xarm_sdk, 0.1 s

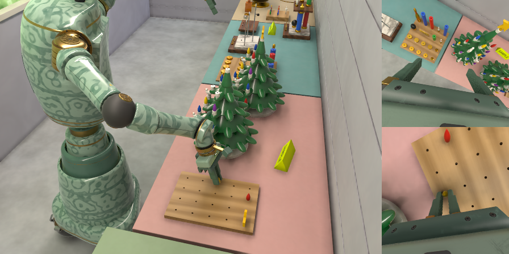R 542 -426 32, 28 -14 -95, -47 -88 -1, 14. L 599 278 404, 50 -4 -87, -6 -100 1, 110. Base. Camera 399 -1304 901, 5 81 -59, 100 -6 -1
right.set_servo_cartesian([541.5, -425.6, 31.8, -179.5, -18.3, -28.2])
right.set_gripper_position(110)
left.set_servo_cartesian([598.9, 278.3, 403.9, 179.5, -30.0, -3.2])
left.set_gripper_position(850)
base.move(0.0, 0.0, 0.0)

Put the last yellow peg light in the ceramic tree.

right.set_servo_cartesian([541.8, -425.9, 31.5, -179.4, -18.3, -28.2])
right.set_gripper_position(75)
